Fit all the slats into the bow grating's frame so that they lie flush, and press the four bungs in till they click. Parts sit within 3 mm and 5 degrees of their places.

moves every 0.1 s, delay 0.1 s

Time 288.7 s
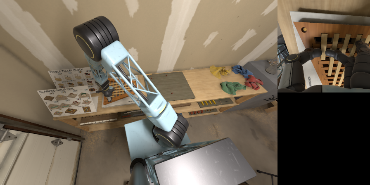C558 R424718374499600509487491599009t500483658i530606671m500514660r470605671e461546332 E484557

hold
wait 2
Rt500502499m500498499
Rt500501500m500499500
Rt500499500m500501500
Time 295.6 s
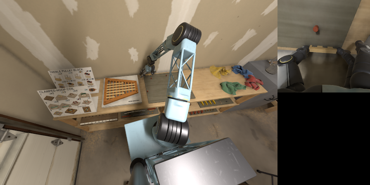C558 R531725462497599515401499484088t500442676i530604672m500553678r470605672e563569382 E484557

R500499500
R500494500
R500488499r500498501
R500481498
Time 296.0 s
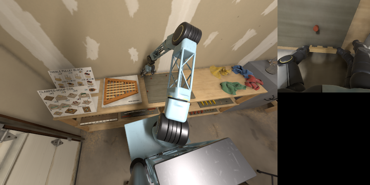C558 R531723462497599515401499484088t500442676i530598675m500553678r470599675e563569381 E484557

R502478495e505484490
R506481484e506479486
R511488470500500500500e507476484
R514494460e505475482
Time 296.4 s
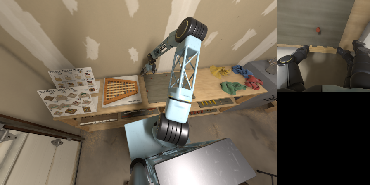C558 R533715457497599516401500484088t500442676i530598675m500553678r470598675e564562377 E484557

R515498456e504475482
R517500454e503477482
R517500455e502479483
R515503460e500484487
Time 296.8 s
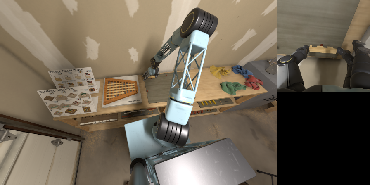C558 R539714439497599516401499484088t500442676i530598675m500553678r470598675e566552370 E484557

R511506468e498490492
R507511480e496498500
R503514491e495505506
R501514497e495508508
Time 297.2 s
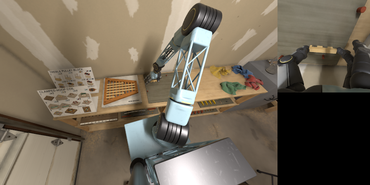C558 R543718427497599516401499484088t500442676i530598675m500553678r470598675e565547366 E484557

R500512500500500499500e495508507
R500509500e496506506
R499509500e496506506
R500507500e496505505
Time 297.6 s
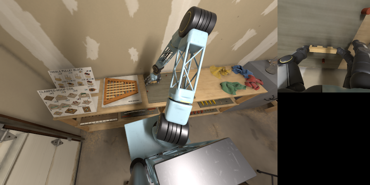C558 R543722427497599516401500484088t500442676i530598675m500553678r470598675e563550369 E484557

R500506500e497503504
Re498501502
hold
hold
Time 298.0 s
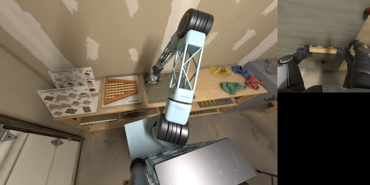C558 R543725427497599516401500484088t500442676i530598675m500553678r470598675e562552371 E484557

hold
Rt500503500m500495500
Rt500499500m500499500
Rm500501500
hold
Rm500501500
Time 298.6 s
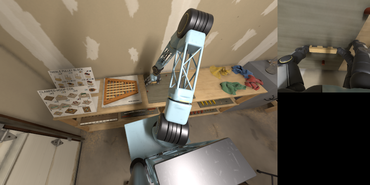C558 R543725427497599516401500484090t500441676i530598675m500554678r470598675e562552371 E484557

Rt500490501i500525482m500496500r500526482
R500498500t500494501i500520487m500491500r500521487
R500494500t500496501i500507495m500496500r500508495
R500489500i500492505r500493505
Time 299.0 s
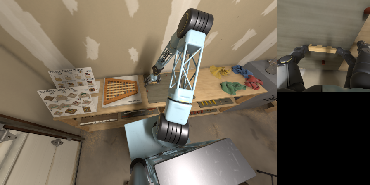C558 R543724427497599516401500484093t500435677i530614665m500551678r470615665e562551371 E484557

R500485499t500502500i500492505r500492506
R500483499t500504499i500492505m500492499r500492505
R500484500t500507499i500492504m500489499r500494504
R501488501500499500500t500503499i500517488m500498500r500516487
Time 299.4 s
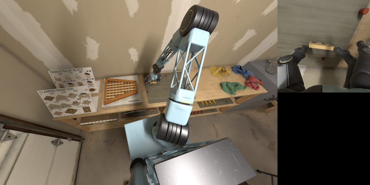C558 R543719427497599516401500484090t500435677i530608669m500549678r470609669e564548367 E484557

R500494501499497501500t500505499m500499495
R501498500499494501500t500507499m500498490
R501500501499490501500t500510500m500492486
R501500501498486501500t500511499m500491487r500502498
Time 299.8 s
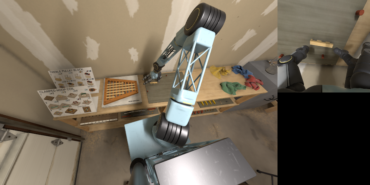C558 R543715427496599515403499478075t500442676i530624658m500540671r470623658e570547365 E484557

R501500501498483500500t500512494m500490492
R502500501498480501500t500512488m500490496
R501500501497477501500t500512485m500491499
R502499502497475501500t500511487m500490500
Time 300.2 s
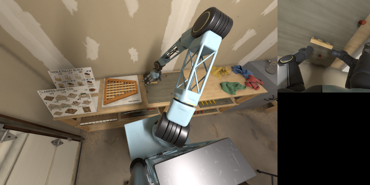C558 R543716427493599511410498457052t500455671i530624657m500530661r470624657e580551364 E484557

R502500502497473500500t500509492m500495500
R501500502497472500500t500507497m500495500
R501500502496472499500t500506499m500496499
R501500502496472499500t500505501m500497500
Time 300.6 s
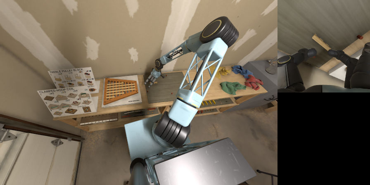C558 R544715428490599502437495423030t500468657i530624657m500521660r470624657e595562364 E484557

R501500502497473498500t500505501m500498500
R500500501498473498500t500506500
R500500501498474498500t500505500
R500501501497476498500t500505500
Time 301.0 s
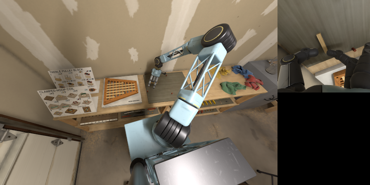C558 R545715429493600495467493406022t500473658i530624657m500519660r470624657e598566365 E484557

R501502502498479498500t500500499
R500503501499482498500t500501499i500499501m500496499r500498502
R500504500499484498500t500501500i500500499m500500499r500501500
R500506500499488498500t500501500m500499500r500501500
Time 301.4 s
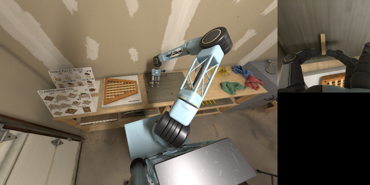C558 R545716429498600490498490400019t500476658i530624657m500518660r470624657e598570367 E484557

R500508501499492499500t500503500i500501499m500502500e501509504
R500508500500496499500e502508503
R501507500t500502500e501505502
R500505500
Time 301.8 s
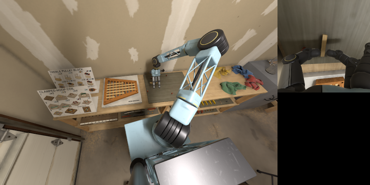C558 R545719429501599489511489401017t500478658i530625656m500518660r470624658e598574369 E484557

R500503500
R500502500
hold
hold
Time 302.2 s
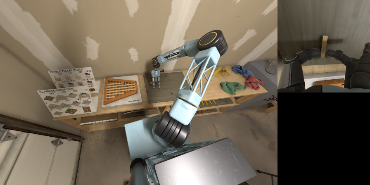C558 R545721429502599489511489401016t500479658i530625657m500519660r470624658e598575370 E484557

hold
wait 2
R501503499500501500500
R503506498500503501500
R504510497500504501500
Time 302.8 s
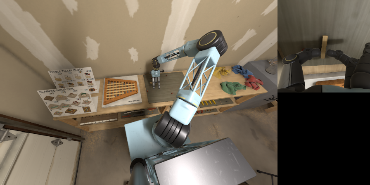C558 R545721429501599489510489401016t500479658i530625657m500519660r470624658e598575370 E484557

R504511497500504500500
R502510499500503500500
R500507500
R501504500
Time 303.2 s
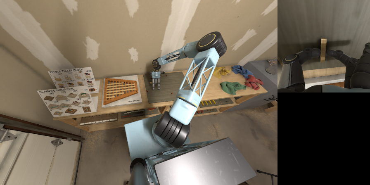C558 R547726428500599489505489401016t500479658i530625657m500519660r470624658e599577371 E484557

hold
hold
Rt500501500m500499500
Rt500505500m500496500
hold
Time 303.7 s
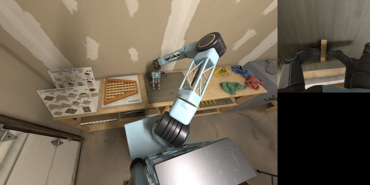C558 R547726428500599489505489401016t500479658i530625657m500518660r470624658e599578371 E484557

Rm500496500
Rt500504500m500495500
Rt500499500m500499500r500501499
Rt500501499i500496503m500497498r500499501
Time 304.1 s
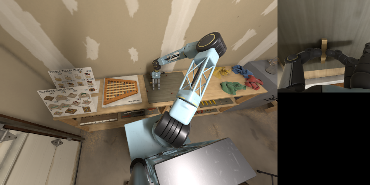C558 R547726428500599489505489401009t500483658i530625657m500515661r470624658e599578371 E484557

Ri500493506m500496497r500496504
Rt500503499i500493506m500495498r500494505
Ri500492506m500496498r500494505
Ri500492506r500495504
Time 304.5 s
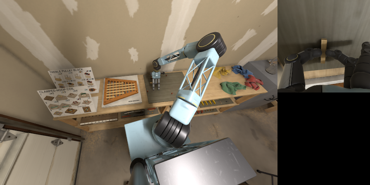C558 R547726428500599489505489401009t500483658i530619662m500515660r470619662e599578371 E484557

Ri500492506r500495503
Ri500492505r500497502
R500499500r500497502
R500493500r500494504
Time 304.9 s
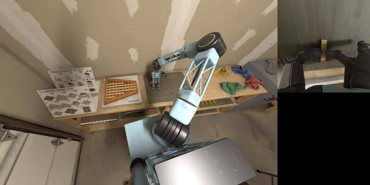C558 R547726428500599489505489401009t500483658i530609669m500515660r470613666e599578371 E484557

R499485500i500498501r500495503
R499474500
R497467500r500497502
R488464500
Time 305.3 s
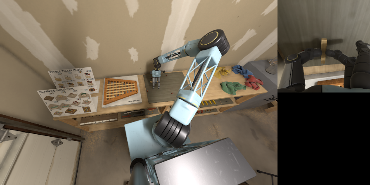C558 R546719428500599490505490401009t500483658i530606670m500515660r470608669e599574369 E484557

R477467500
R459476500499499500500e481490505
R446486499e473498514
R437492499499499500500e466501519
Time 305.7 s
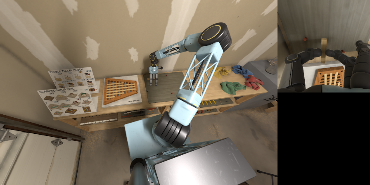C558 R534707428500599489506489401009t500483658i530606670m500515660r470606671e594565367 E484557

R435494499499499500500e462502520
R435495499499498500500e461505520
R436496500e460507519
R435497499499499500500e459508518
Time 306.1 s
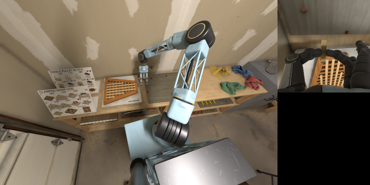C558 R508704428501599488508488401009t500483658i530606670m500515660r470606671e579566375 E484557

R435497499499499500500e458509517
R435498499e457510516
R436499500500499501500
R436501499500499501500
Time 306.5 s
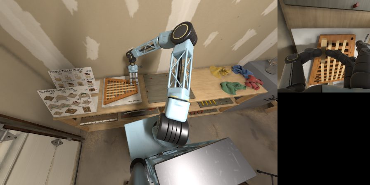C558 R481703428501599487509487401009t500483658i530606670m500515660r470606671e561570382 E484557

R436501499499499500500
R435503499499498500500
R435504500e452522510
R436505499e452523508
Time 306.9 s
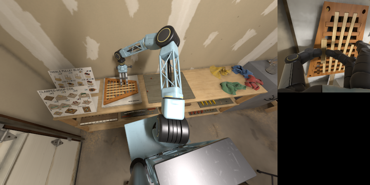C558 R454704428502599485511485402009t500483658i530606670m500515660r470606671e541577388 E484557

R437506499500499500500
R439506499
R443507499500499501500
R456510499500499501500
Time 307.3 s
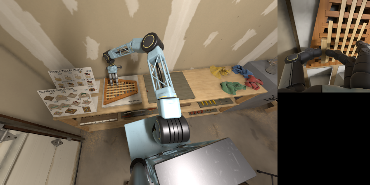C558 R428706428502599484512484402009t500483658i530606670m500515660r470606671e520586390 E484557

R471514500
R485515501
R495513500
R500507500
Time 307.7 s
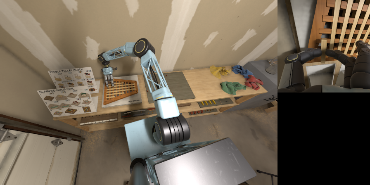C558 R416713428502599484513484402009t500483658i530606670m500515660r470606671e507595390 E484557

hold
hold
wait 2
R500501499
R500502497502500501500
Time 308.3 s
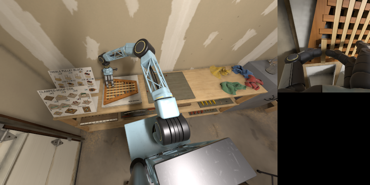C558 R416713428502599484513484402009t500483658i530606670m500515660r470606671e507595390 E484557

R501504497
R501504498
R500504500e501505502
R500504500
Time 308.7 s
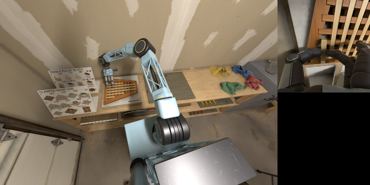C558 R417715428501599486513486402009t500483658i530606670m500515660r470606671e508594390 E484557

R500504500
R500505500
R500505500
R500504500
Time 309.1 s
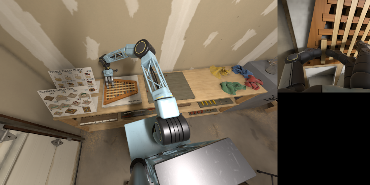C558 R417717428501599486513486402009t500483658i530606670m500515660r470606671e508597391 E484557

R500503500
R500502501
R500502501502500500500
R500501500504500500500
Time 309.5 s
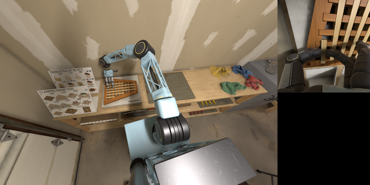C558 R417718428501599486513486402009t500483658i530606670m500515660r470606671e508598391 E484557

R501501498504500501500
hold
hold
R500500500
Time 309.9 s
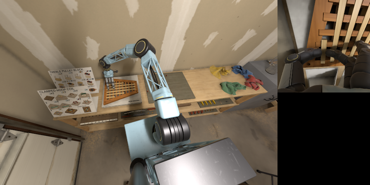C558 R417719428500600491513491401009t500483658i530606670m500515660r470606671e508595391 E484557

hold
Rt500501499m500498500
Rt500501500m500499500
Rt500499500m500501500
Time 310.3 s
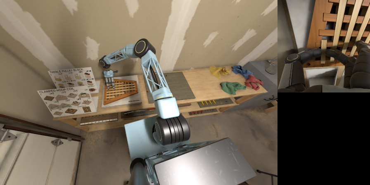C558 R417719428500600490513490401009t500483658i530606670m500515660r470606671e508595390 E484557

hold
Rt500498500m500502500
Rt500497500m500502500
Rt500496500m500502500
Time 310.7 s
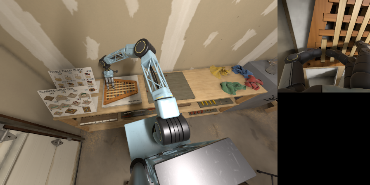C558 R417719428500600490513490401011t500482658i530606670m500516660r470606671e508595390 E484557

hold
hold
Rt500498501
R500497500
R500490500
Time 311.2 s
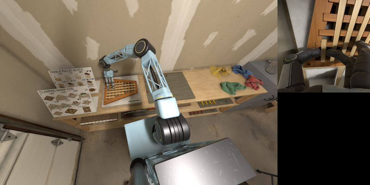C558 R417719428500600490513490401015t500479658i530606670m500517660r470606671e508595390 E484557

R506481501501502499500i500504497r500504497
R516474503501504499500t500501500i500511493r500511492
R532475505501507500500t500501499i500513491m500501500r500514490
R549483508501510500500i500511492r500513490e542474499
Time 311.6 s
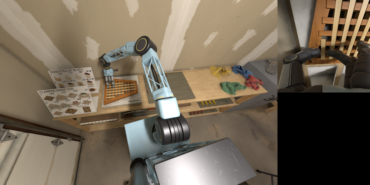C558 R421711428500600492509492401016t500479659i530612666m500518660r470612667e514586389 E484557

R561491510501513500500i500509493r500509493e549477499
R565494510500514500500
R565495510500514500500i500504496
R565495510501514499500i500502498r500501499
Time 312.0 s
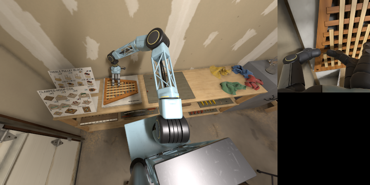C558 R442707431499600493493493400016t500479658i530623659m500518660r470624658e529578388 E484557

R566496510501514499500
R566497511501514499500e543483490
R566498511501514499500
R566499511500514499500
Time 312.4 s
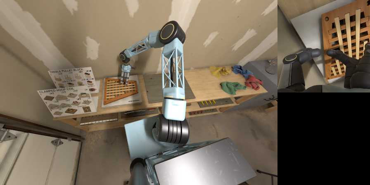C558 R470705436498600496473495404016t500479658i530625657m500518660r470624657e547569384 E484557

R565500510500514499500
R565502510501514499500
R565503511501514499500e534493488
R565504510501514499500e534497489
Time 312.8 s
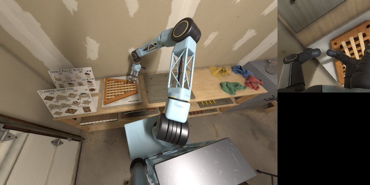C558 R497706440498600497454497411016t500479658i530625657m500518660r470625657e562564379 E484557

R565506510501514499500
R565506510501514499500
R559508509501513499500
R550512509501511499500
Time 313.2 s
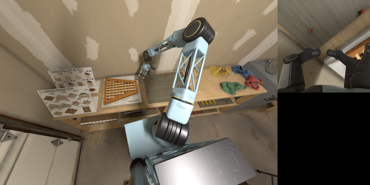C558 R527708444499600499435498424016t500479658i530625657m500518660r470625657e578563373 E484557

R537517506500508499500
R522522504500505499500
R510524501
R503520500
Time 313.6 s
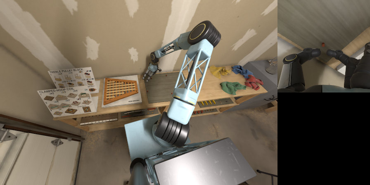C558 R541714446499600499427499431016t500479658i530625657m500518660r470625657e582566373 E484557

R501513500
hold
hold
hold
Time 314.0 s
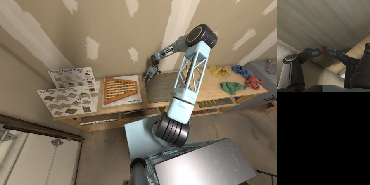C558 R541720446499600499427499431016t500479658i530625657m500518660r470625657e582570376 E484557

hold
hold
R497504500
R495507500500500499500
R494511501e496508506
